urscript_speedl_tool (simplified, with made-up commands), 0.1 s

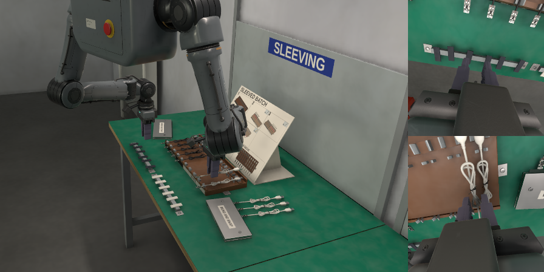R 62 743 1318, 0 100 0, 41 0 -91, 20. L -218 713 1565, 0 100 0, 42 0 -91, 26. Base. Camera 809, 2 41 91, 100 -4 0

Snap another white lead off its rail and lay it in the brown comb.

right: speedl(in_tool([-0.013, -0.049, 0.083, -0.03, -0.02, -0.02]), a=5)
right: rq_move(254)
left: speedl(in_tool([0.000, 0.000, 0.000, 0.00, 0.00, 0.00]), a=5)
left: rq_move(184)
set_base([0.000, 0.000, 0.00])
